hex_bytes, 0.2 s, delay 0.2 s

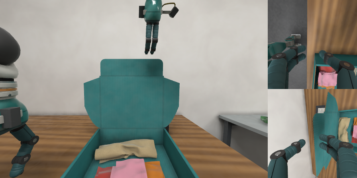R 63 -146 390, 0 80 60, -1 60 -80, 34, tips 0 -26 145, 12 25 147, -12 25 146. L -236 173 142, 0 100 -1, 0 1 100, 33, tips 0 26 145, 12 -24 147, -12 -24 146. Base. Head 0 4. Camera 1104, 0 7 100, 100 0 0

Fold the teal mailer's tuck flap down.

7F5810899800800800BB0800800800800800800800800800800800800800800800BE1800800800800800800800800800800800800800800
